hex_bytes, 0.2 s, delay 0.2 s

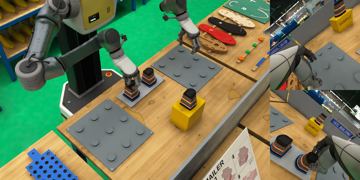R -19 938 901, 0 100 0, 73 0 -68, 33, tips 14 25 134, 26 75 135, 7 75 135, -11 46 60. L 268 933 1150, 0 100 0, -73 0 69, 69, tips 12 -8 134, 25 -93 135, 7 -94 136, -11 -43 71. Base. Camera 1837, 0 74 67, 100 0 0

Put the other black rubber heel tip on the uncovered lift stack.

8057FF818800800800D36800800800800800800800800800800800800800800800800800800566800800800800800800800800800800800800800800800
